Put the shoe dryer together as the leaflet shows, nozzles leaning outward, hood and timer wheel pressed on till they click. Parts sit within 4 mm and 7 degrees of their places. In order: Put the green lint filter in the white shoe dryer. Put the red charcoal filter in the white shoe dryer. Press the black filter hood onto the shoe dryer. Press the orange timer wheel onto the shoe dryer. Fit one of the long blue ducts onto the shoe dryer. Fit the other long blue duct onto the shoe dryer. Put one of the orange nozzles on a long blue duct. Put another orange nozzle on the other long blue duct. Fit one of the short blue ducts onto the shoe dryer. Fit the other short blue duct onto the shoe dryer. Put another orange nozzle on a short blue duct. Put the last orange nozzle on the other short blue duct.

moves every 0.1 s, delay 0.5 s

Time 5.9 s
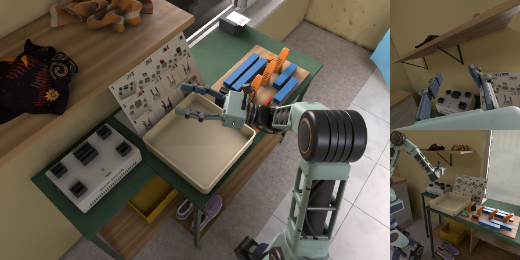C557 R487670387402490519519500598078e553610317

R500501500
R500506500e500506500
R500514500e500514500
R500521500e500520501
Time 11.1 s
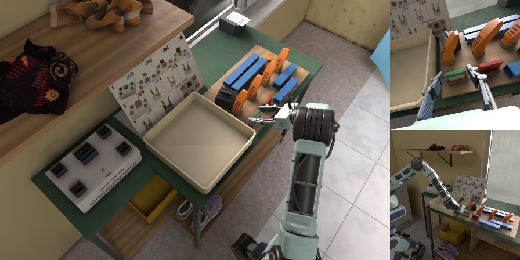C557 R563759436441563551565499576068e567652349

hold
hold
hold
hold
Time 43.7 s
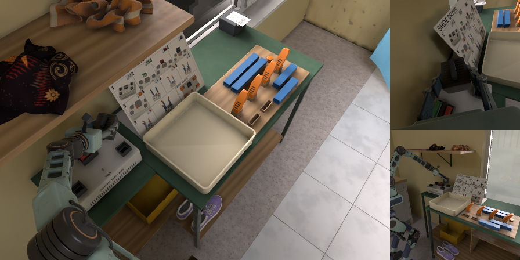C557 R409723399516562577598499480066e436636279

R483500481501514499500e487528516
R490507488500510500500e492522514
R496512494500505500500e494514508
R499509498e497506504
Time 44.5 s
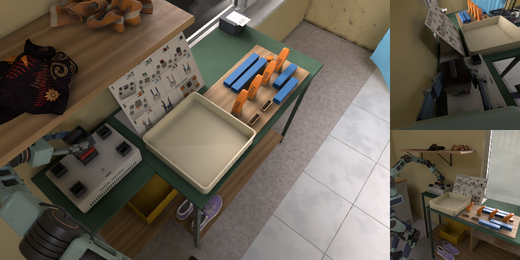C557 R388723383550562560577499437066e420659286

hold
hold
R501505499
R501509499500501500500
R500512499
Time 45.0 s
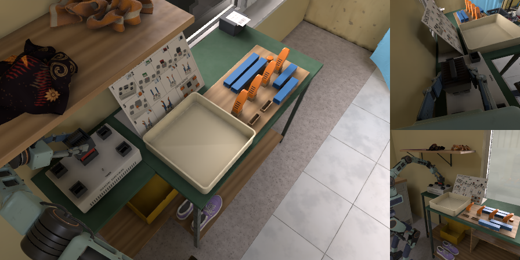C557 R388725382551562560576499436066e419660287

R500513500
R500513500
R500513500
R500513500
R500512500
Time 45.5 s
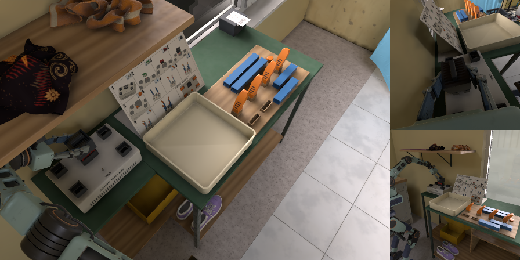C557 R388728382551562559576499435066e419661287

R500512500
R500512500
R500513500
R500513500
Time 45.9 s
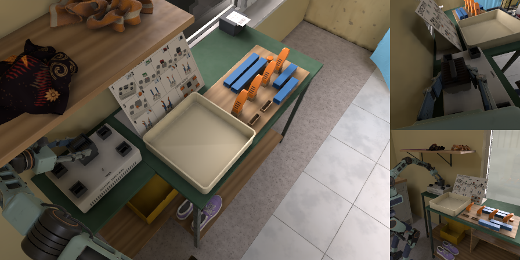C557 R388734382551562559576499435066e418663288

R500512500
R500515500
R500515500
R500515500
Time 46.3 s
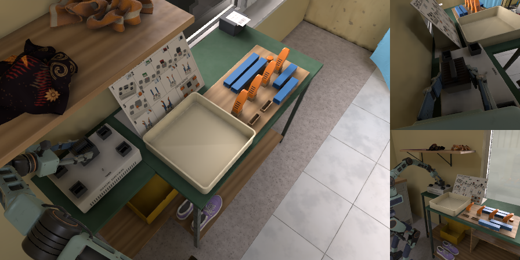C557 R388739382551562559576499435066e417666288

hold
hold
R500507500
R500502500498500501515
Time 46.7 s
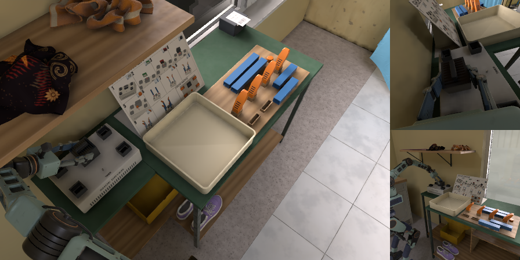C557 R388741382551561560576500435066e416667288

R500500500
hold
hold
hold
R500500500
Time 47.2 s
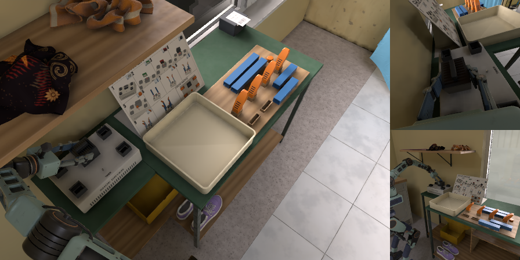C557 R388741382552561560576500435066e416667288

hold
hold
R496490496
R493479491
R490469487
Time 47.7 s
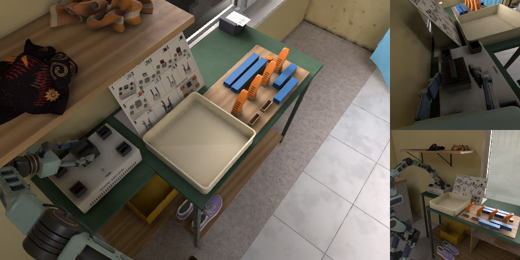C557 R388741382551563559576499435081e417666289

R490465486500499500500
R498463480500496500500e508470478
R509467475501492500500
R516479476501491500500
R519493480500491500500
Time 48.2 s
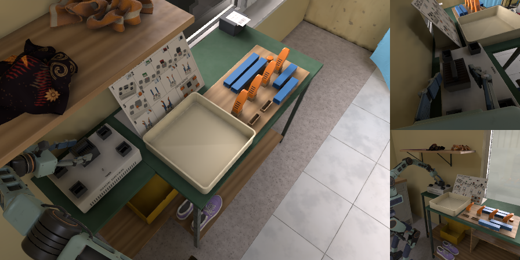C557 R387736380551563559576499435081e417665288

R520500483499491499500
R522500482499490499500
R527500478500488500500
R530500474500487500500
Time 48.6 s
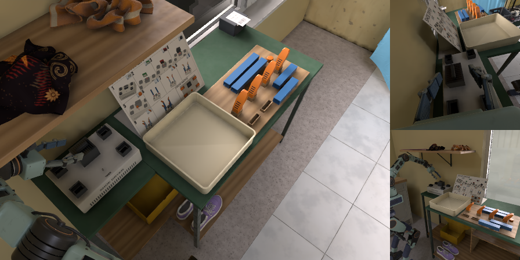C557 R386721372547562563580500440081e422652278

R526500477499489500500
R518501484499493499500
R509502493499497499500
R503501498
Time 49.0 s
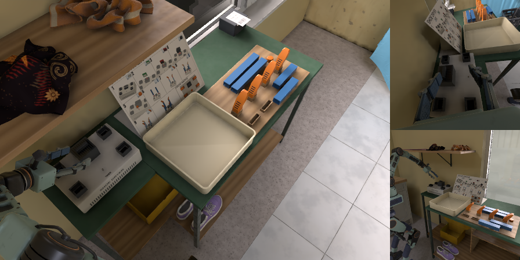C557 R394719363537562569588500453081e433636269

hold
hold
hold
B499497500
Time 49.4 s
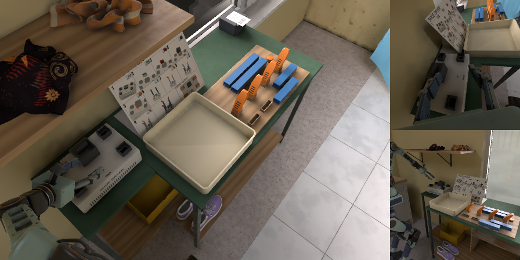C557 R405719354525562574595500469081e447624261

B497491500
B494485500
B492480500
B490475500
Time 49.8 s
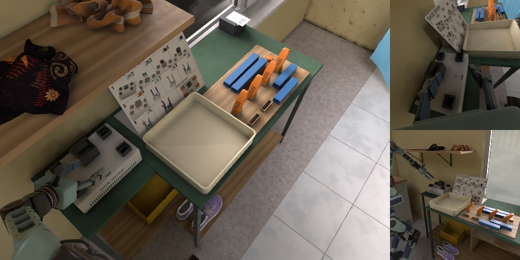C557 R406719354524563574595500469081e448624261

B489471499
B488468499
B487466500
B486464500
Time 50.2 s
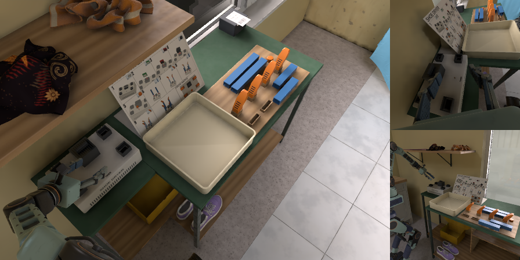C557 R409719355525563574595499469081e451624263

B487464500
R500500500 B487466499
B488468499
B489471500
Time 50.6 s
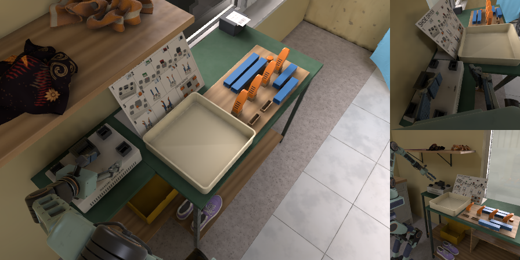C557 R420719362525563574595499469081e462624269

B490474500
B492479500
B494485500
B496490500
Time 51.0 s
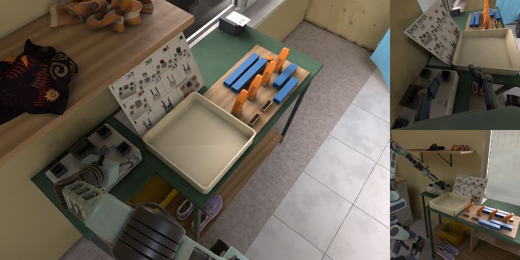C557 R435719370525563574595500469081e477624277

hold
B500498500
B500497500
B500493500
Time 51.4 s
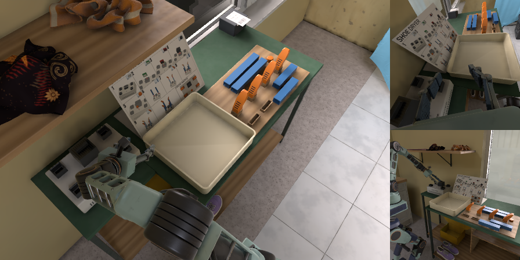C557 R446719376525563574595500469081e488624283

B500490500
B499487500
B499484500
B499481500
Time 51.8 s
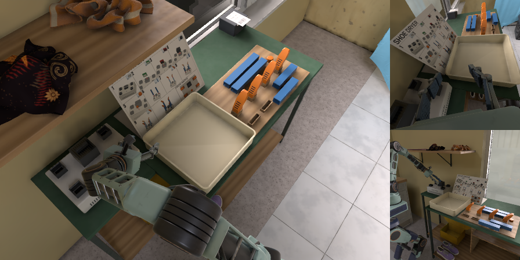C557 R449719377525563574595500469081e491624284

B499479500
B499476499
B499474499
B499472500
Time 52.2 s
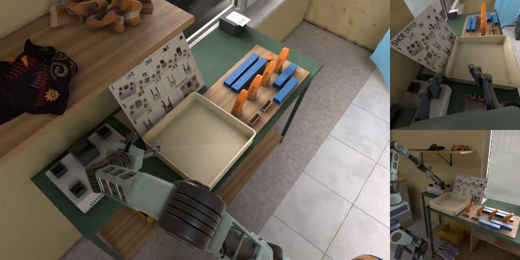C557 R451719380525563574595499469081e493624287

B499470500
B499467500
B499466500
B498465500
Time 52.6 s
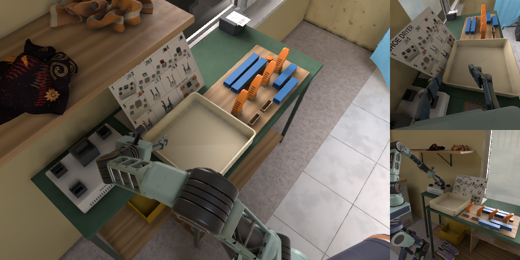C557 R458719386525563574595500469081e499624294

B498464499
B498462499
B499461500
B499462500
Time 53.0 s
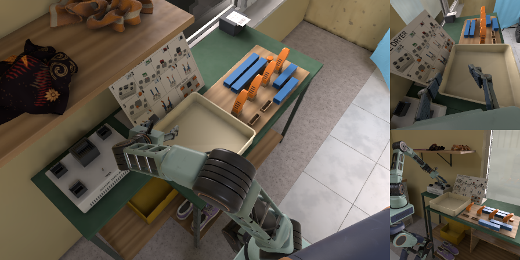C557 R467719396525563574595500468081e508624303

B498461500
B498460500
B498460500
B499462499
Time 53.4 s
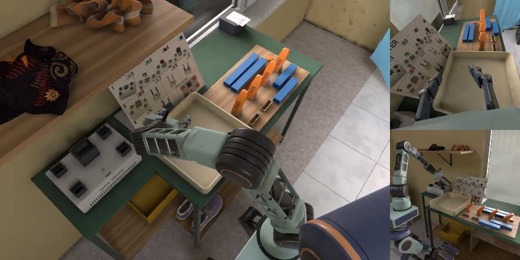C557 R478719408525563574595500468081e519624315

B499461499
B498461500
B498463500
B499465500
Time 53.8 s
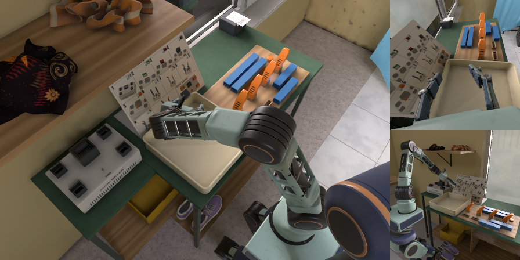C557 R490719420525563574595500468081e531624327

B499465500
B499468500
B498469499
B498471499
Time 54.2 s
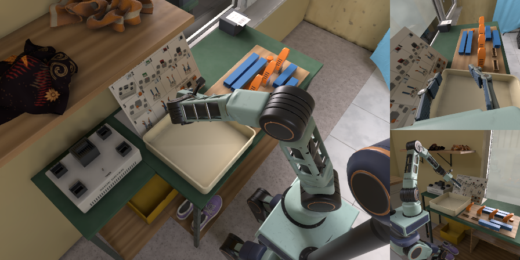C557 R501719433525563574595500468081e543624340

B499473500
B499475500
B499478500
B499480500
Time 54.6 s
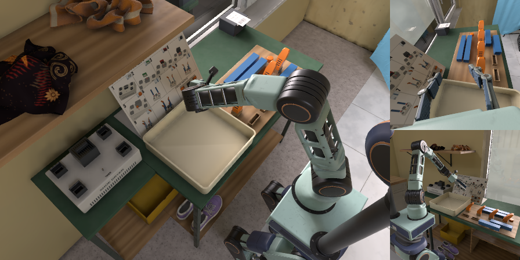C557 R512719444525563574595500468081e553624351

B500483500
B500486500
B500489500
B499492500
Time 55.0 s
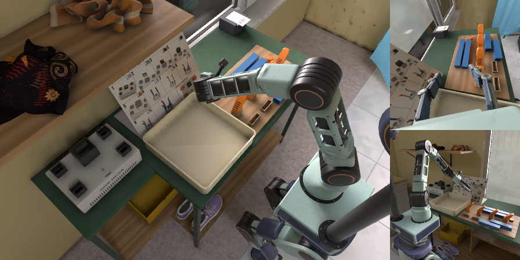C557 R520719452525563574595500468081e562624360

B499494500
hold
hold
hold
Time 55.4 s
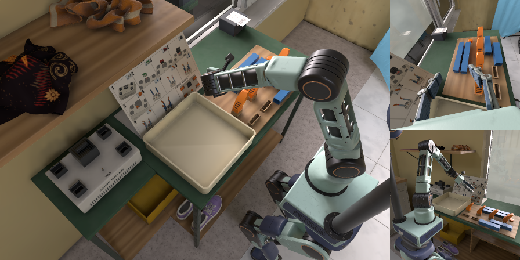C557 R526719458525563574595500468081e567624365

hold
hold
R507502508500502500461
R514505517500505500500
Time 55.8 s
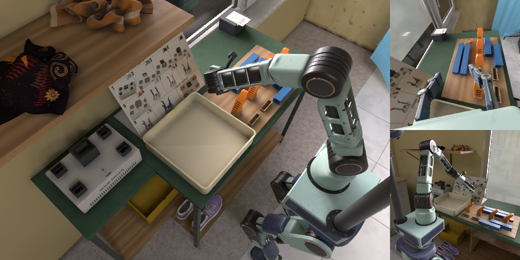C557 R528719460525563574595500468081e569624367

R522508527500507500500
R528509534500509500500
R532510538500510500500
R533511540500511500500
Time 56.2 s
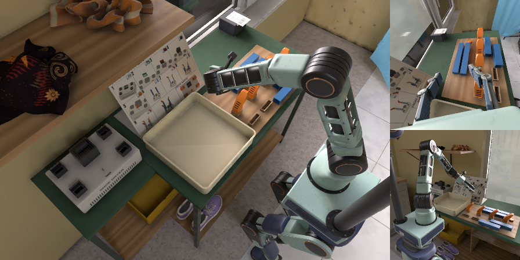C557 R528719460525563574595500468080e569624367

R533511539501511500500
R533511539501511500500
R533511540500510500500
R533511540500510500500
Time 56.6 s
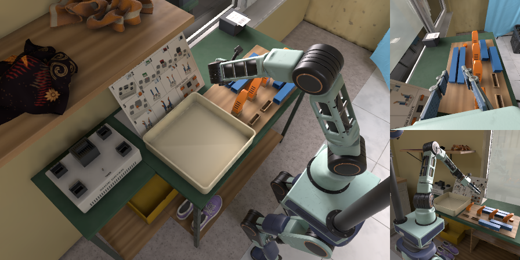C557 R538723473534563570590499457042e566627372

R533510539501510500500
R533510540501511500500
R532511539501511500500
R534511540501511500500
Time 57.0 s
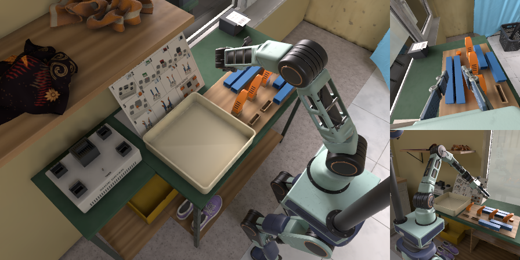C557 R553728490546562564582499442042e561633383

R532511539501510500500
R532513539500509500500
R524523530500507500500e502533530
R516532520501505500500
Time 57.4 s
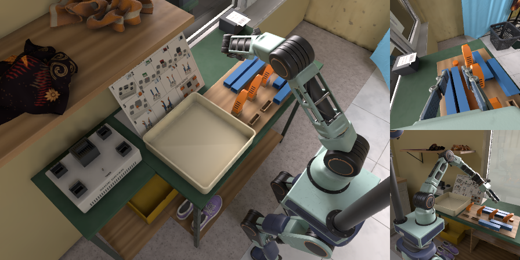C557 R567732507556562555571499430042e559641398

R508537511
R503535505501500500500
R501528501
R500520499
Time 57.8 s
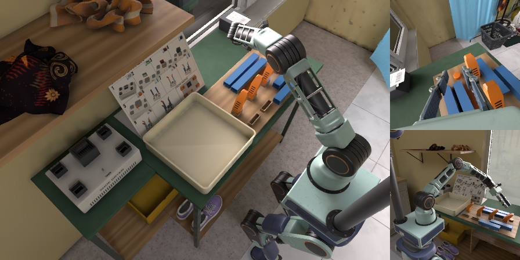C557 R582738524563562546559499419042e562654415

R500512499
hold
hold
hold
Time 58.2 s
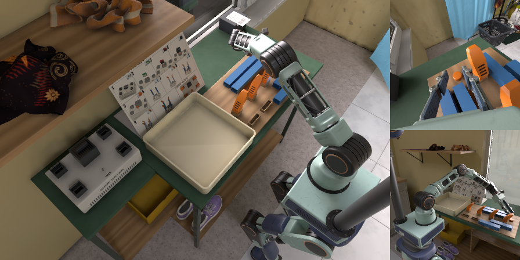C557 R585754528565562544556500417042e561667423

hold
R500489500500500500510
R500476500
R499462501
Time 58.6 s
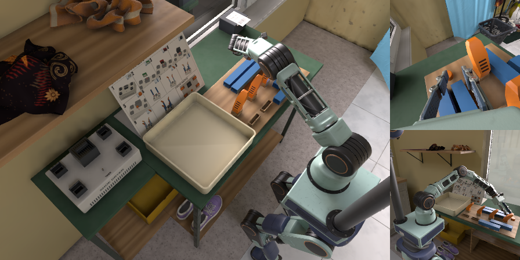C557 R585758528565561545557500418042e560670423

R498459503500499500500
R494478510500493499500
R490506517501487498500
R487528520501486498500e491515502
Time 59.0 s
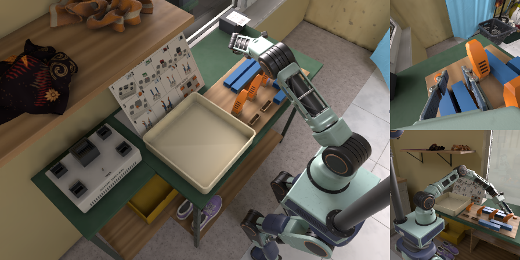C557 R585755528565561545557500418045e560669423

R488536518501487499500
R491532513501490499500
R495522508501493500500
R497511504501496500500
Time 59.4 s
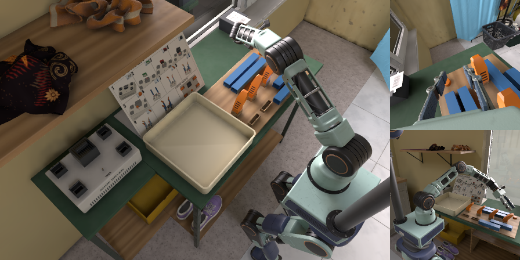C557 R583743531562561549562500422052e563661421

R499504501
hold
hold
hold
